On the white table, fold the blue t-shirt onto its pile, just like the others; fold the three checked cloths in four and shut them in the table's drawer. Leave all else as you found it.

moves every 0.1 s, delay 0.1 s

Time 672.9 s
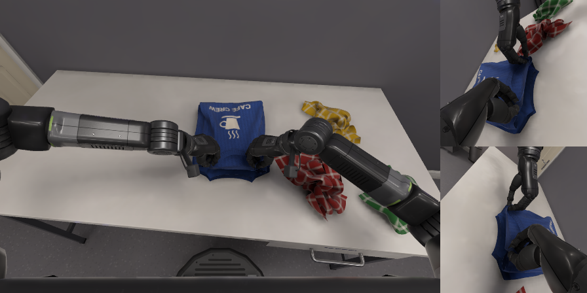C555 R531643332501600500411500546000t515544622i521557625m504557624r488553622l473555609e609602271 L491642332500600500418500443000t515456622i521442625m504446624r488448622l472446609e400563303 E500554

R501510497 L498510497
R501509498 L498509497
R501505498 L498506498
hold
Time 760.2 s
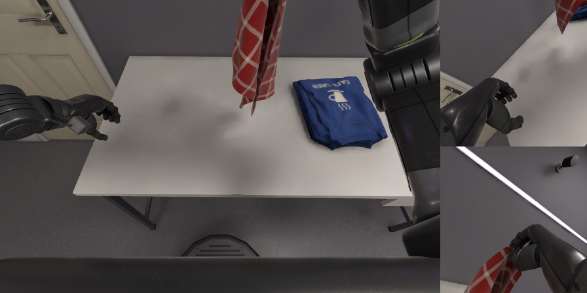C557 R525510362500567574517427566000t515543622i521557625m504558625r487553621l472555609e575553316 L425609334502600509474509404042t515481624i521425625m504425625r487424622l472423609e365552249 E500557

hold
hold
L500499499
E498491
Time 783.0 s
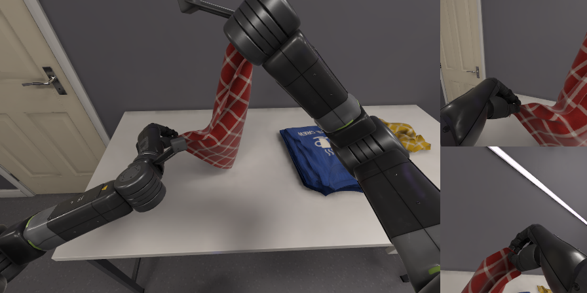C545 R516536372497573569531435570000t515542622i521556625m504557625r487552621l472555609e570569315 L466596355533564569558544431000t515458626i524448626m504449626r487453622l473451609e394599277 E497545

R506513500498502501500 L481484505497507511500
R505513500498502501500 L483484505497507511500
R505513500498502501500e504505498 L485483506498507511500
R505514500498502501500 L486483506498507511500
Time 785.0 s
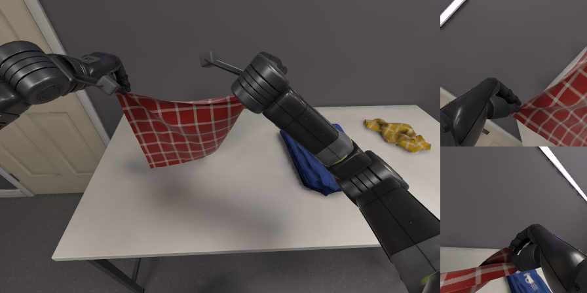C545 R523566373498582557544449574000t515542622i521556625m504557625r487552621l472555609e576585309 L437566369499588547478546414000t514457625i524448626m504449627r487453622l473451609e376560275 E497545

R501499499
hold
hold
hold
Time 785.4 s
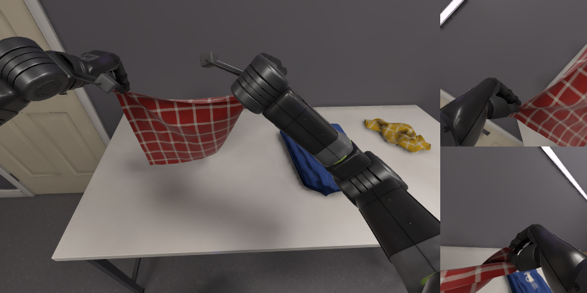C545 R523566373497582557544450574000t515542622i521556625m504557625r487552621l472555609e576585309 L437566369499588547478545414000t514457625i524448626m504449627r487453622l473451609e377560275 E497545

R502499499 L502499498
R503499500 L503499498
hold
R502499499 L502499499500500501500
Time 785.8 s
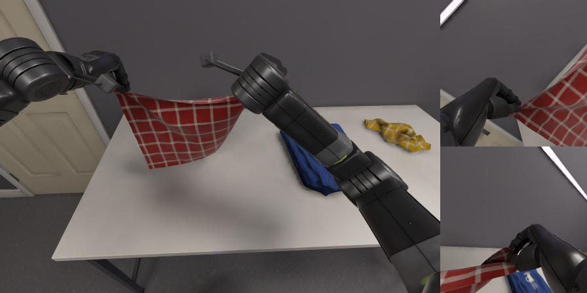C545 R523566373497582557544450574000t515542622i521556625m504557625r487552621l472555609e576585309 L437566369499588547478545414000t514457625i524448626m504449627r487453622l473451609e377560275 E497545

hold
hold
hold
hold
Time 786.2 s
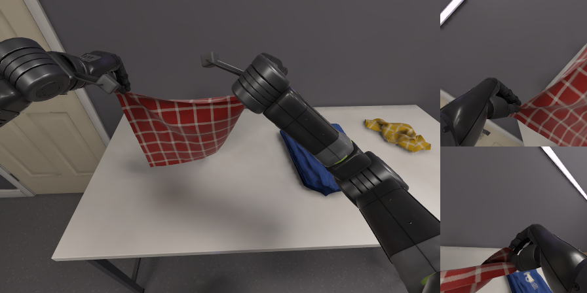C545 R523566373497582557544450574000t515542622i521556625m504557625r487552621l472555609e576585309 L437566369498588547478545414000t514457625i524448626m504449627r487453622l473451609e377560276 E497545

hold
R505501509 L504500509502500500500
R509502519501499499500 L507502518503500500500
R512504525 L509504524504500500500
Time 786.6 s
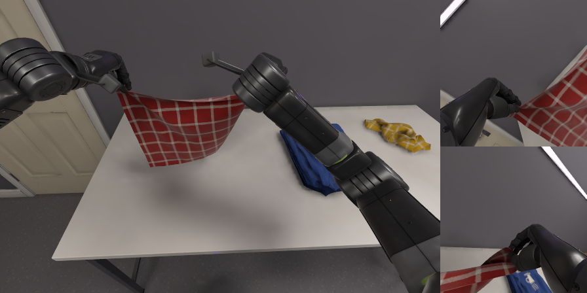C545 R524567376498582557544449574000t515542622i521556625m504557625r487552621l472555609e576585309 L438567372498588548478547414000t514457625i524448626m504449627r487453622l473451609e377561277 E497545

R511504524501499499500 L509504524504500500500
R511504523 L509504523504500500500
R511503523501498499500 L508503523504500501500
R511503523 L508503523504500501500e513503514
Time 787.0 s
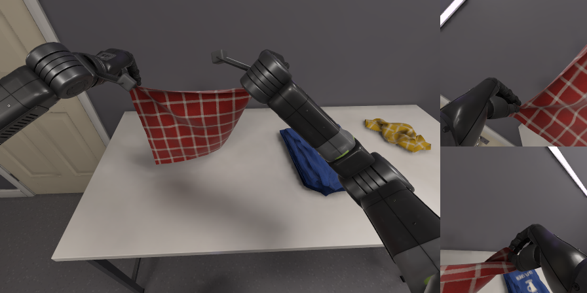C545 R528569386498582558542448575000t515542622i521556625m504557625r487552621l472555609e578585308 L441569382498585552478551417000t514457625i524448626m504449627r487453622l473451609e382563282 E497545

R511503524 L508503523504500500500e513501514
R510503524501499500500 L508503523504500500500
R510504523e503495501 L508504523504500500500
R510504523501499499500 L508504523504500500500
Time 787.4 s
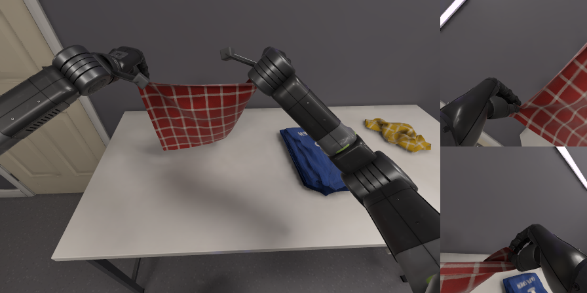C545 R532570396497581558540448575000t515542622i521557625m504556625r487552621l472555609e579584308 L444570392498583556477554419000t514457625i524448626m504449627r487453622l473451609e387564288 E497545

R509505523502498499500 L507506523503500500500
R508508523502498499500 L506508523503500501500
R508509523502498499500 L506508522
R508509522502499499500 L506508522502500500500
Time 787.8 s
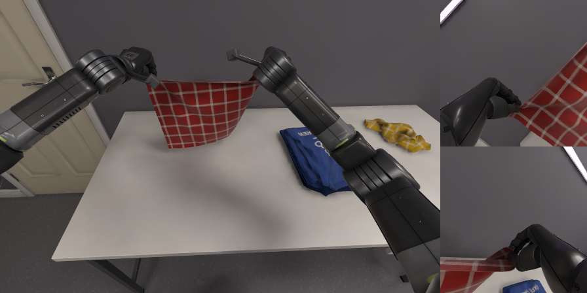C545 R535574406497580559538446575000t515542622i521557625m504556625r487552621l472555609e579583308 L446574402498580559477557421000t514457625i524448626m504449626r487453622l473451609e393566293 E497545

R507509522502499499500 L506509523502500500500
R507509522502498499500 L505509522
R507508521502498499500 L505508521502499500500
R505505513 L503504513
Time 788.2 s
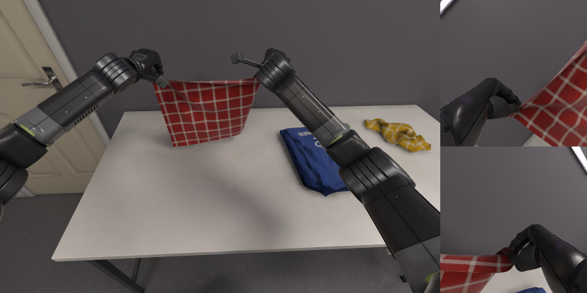C545 R538578416497579561535444575000t515542622i521557625m504556625r487552621l472555609e577583309 L448578412498580561477558422000t514457625i524448626m504449626r487453622l473451609e401568298 E497545

R502500504 L501501504501500500500
hold
hold
hold
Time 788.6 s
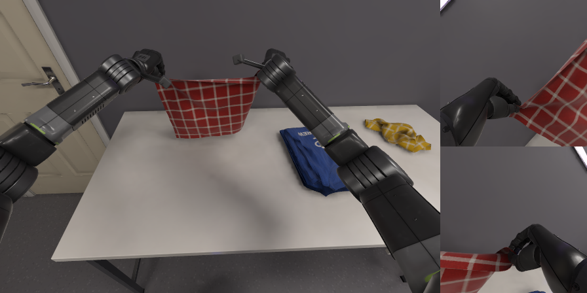C545 R539579418497579562534443575000t515542622i521557625m504556625r487552621l472555609e576582309 L449579414498579561477559423000t514457625i524448626m504449626r487453622l473451609e404569299 E497545

hold
hold
R500499499
R499499499
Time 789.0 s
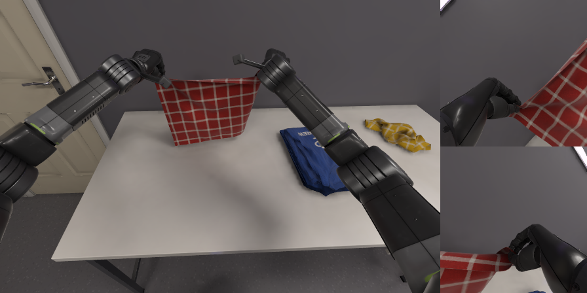C545 R539579418497579562535443575000t515542622i521557625m504556625r487552621l472555609e576582309 L449579414498579561477559423000t514457625i524448626m504449626r487453622l473451609e404569299 E497545

hold
hold
hold
hold
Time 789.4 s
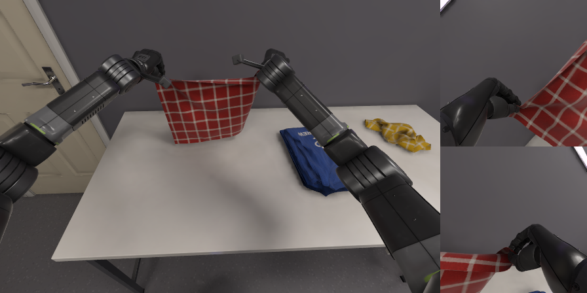C545 R539579418497579562535443575000t515542622i521557625m504556625r487552621l472555609e576582310 L449579414498579562477559423000t514457625i524448626m504449626r487453622l473451609e404569299 E497545

R501510493 L500510494
R501522488e509513492 L500522488
R502529484 L501529484
R502527483 L501527482
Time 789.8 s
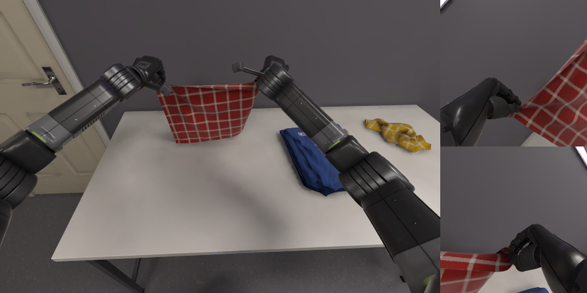C545 R539585416497579562534443575000t515542622i521557625m504556625r487552621l472555609e578585308 L449585412498579561477559423000t514457625i524448626m504449626r487453622l473451609e402572298 E497545

R501526480 L501525481e491515489
R501525479499500500500 L501524479
R502524477 L501523477499500500500
R502522477 L501523477
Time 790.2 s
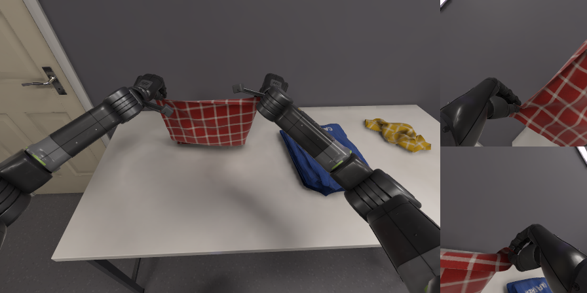C545 R539596408497579561535443575000t515542622i521557625m504556625r487552621l472555609e582592303 L449595404498579562477560423000t514457625i524448626m504449626r487453622l473451609e398579293 E497545

R502522477499500500500 L501523477
R501523477 L502523476499500500500
R501523476e511512486 L501523476
R501523476499500500500 L501522477
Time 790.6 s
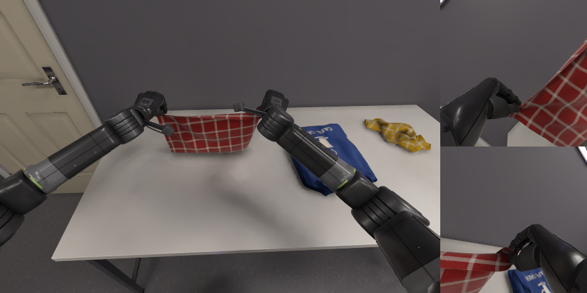C545 R540605399497580560535444575000t515542622i521557625m504556625r487552621l472555609e586599297 L450605395498580560478559422000t514457625i524448626m504449626r487453622l473451609e395586287 E497545

R502523476 L501523477499500500500
R501523477499500500500 L501522477
R501523477 L501523476
R501522477499500500500 L501522477
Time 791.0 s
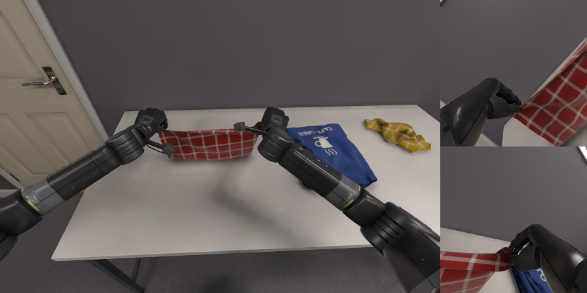C545 R540615390497580560535445576000t515542622i521557625m504556625r487552621l472555609e591604290 L450615386498580560478558422000t514457625i524448626m504449626r487453622l473451609e392592280 E497545

R501521476 L501522476499500501500e495509485
R502521476499500500500 L502522476e494508485
R502521475499500499500 L502520475499500500500
R502521474498500499500 L501521474498500500500
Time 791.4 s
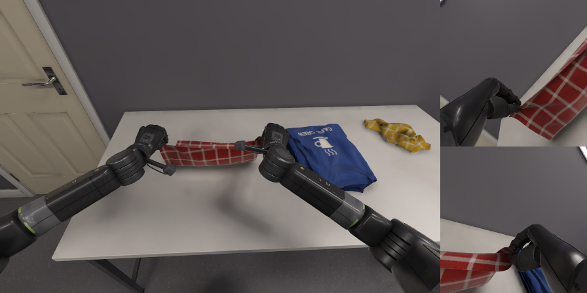C545 R540624380497581559535445576000t515542622i521557625m504556625r487552621l472555609e594609283 L450624377497581559477557421000t514457625i524448626m504449626r487453622l473451609e390596274 E497545

R501519473e509506484 L501518473
R501518474 L501519473499500500500
R501519474499500500500 L501519474499500500500
R501519473498500500500 L501519474498500500500
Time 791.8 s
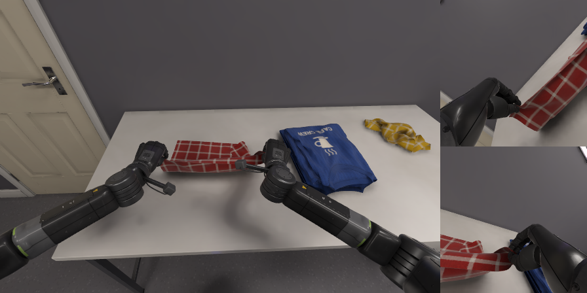C545 R541632370498582558534446577000t515542622i521557625m504556625r487552621l472555609e597612277 L451633366497582557478556420000t514457625i524448626m504449626r487453622l473451609e388601267 E497545

R502519473498500500500 L501518473
R502518473 L501518473498500500500
R502519473499500500500e508503483 L501519473
R501518473499500500500 L502518473499500500500
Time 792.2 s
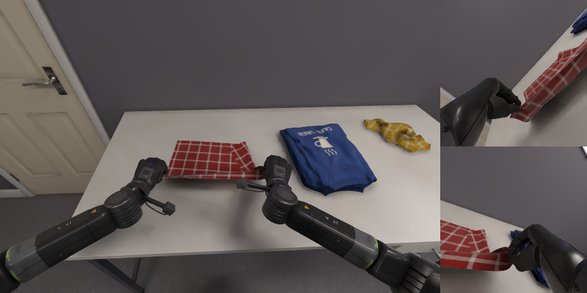C545 R541640359498583556534448578000t515542622i521557625m504556625r487552621l472555609e599615269 L451640355498583555478554419000t514457625i524448626m504449627r487453622l473451609e386604259 E497545

R502516473498500500500 L502517472499500500500e496503484
R501515471 L502515471498500500500
R502513471498500500500 L501513471498500500500
R501512470498500500500 L501512470498500500500
